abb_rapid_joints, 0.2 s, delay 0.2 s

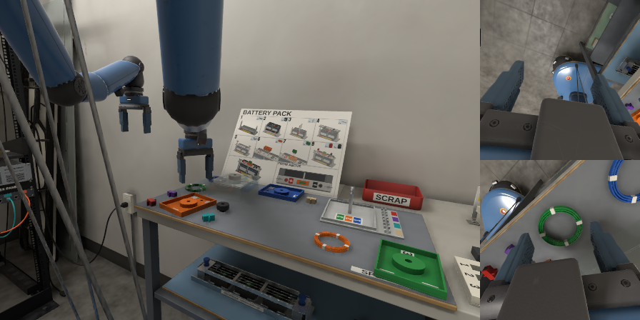R joints -29 17 79 0 -96 -23, 482 3 49, 0 0 -100, 79 -62 0, 79. L joints 11 26 88 0 -114 -11, 569 307 177, 0 0 -100, 0 -100 0, 94. Torso joints 801. Base. Camera -188 -376 261, 93 32 -20, 33 -94 3
T_ROB_R: MoveAbsJ [-28.6,16.6,79.0,-0.1,-95.9,-23.2], vmax, fine, tool0;
T_ROB_R: g_MoveTo 79.0;
T_ROB_L: MoveAbsJ [10.6,26.0,88.0,0.0,-114.0,-10.6], vmax, fine, tool0;
T_ROB_L: g_MoveTo 94.0;
Set_torso [801.2];
Set_base [0.0,0.0,0.0];

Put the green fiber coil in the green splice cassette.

T_ROB_R: MoveAbsJ [-28.6,16.7,77.0,-0.1,-93.8,-23.1], vmax, fine, tool0;
